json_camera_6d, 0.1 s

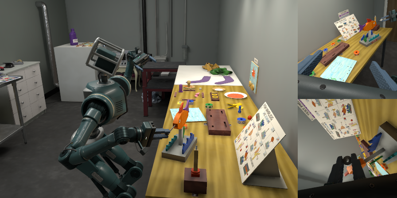R 78 157 1185, 92 2 40, -24 82 52, 19. L -3 -241 1872, 58 49 -65, -78 57 -27, 110. Base. Camera 709, -3 -95 -32
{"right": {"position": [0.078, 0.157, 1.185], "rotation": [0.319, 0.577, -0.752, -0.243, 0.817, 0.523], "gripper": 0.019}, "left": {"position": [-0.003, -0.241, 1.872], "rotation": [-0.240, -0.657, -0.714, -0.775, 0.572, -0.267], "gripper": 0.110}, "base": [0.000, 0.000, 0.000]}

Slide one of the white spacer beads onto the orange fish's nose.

{"right": {"position": [0.082, 0.157, 1.188], "rotation": [0.313, 0.578, -0.754, -0.242, 0.816, 0.525], "gripper": 0.000}, "left": {"position": [-0.003, -0.241, 1.872], "rotation": [-0.240, -0.657, -0.714, -0.776, 0.572, -0.267], "gripper": 0.110}, "base": [0.000, 0.000, 0.000]}
